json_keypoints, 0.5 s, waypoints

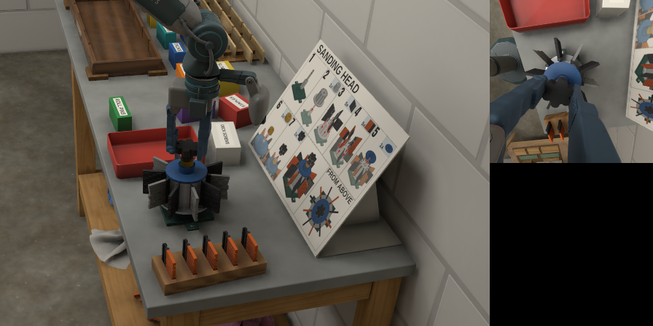R 670 -54 149, 0 0 -100, 91 -41 0, 41. Camera 292 -1296 993, 30 78 -55, 95 -31 8
{"arm": {"points": [670.4, -53.7, 269.3, 642.4, -41.4, 149.3, 698.0, -66.5, 149.3]}}

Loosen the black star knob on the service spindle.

{"arm": {"points": [666.9, -29.7, 270.1, 647.7, -47.6, 150.2, 686.4, -13.2, 150.1]}}
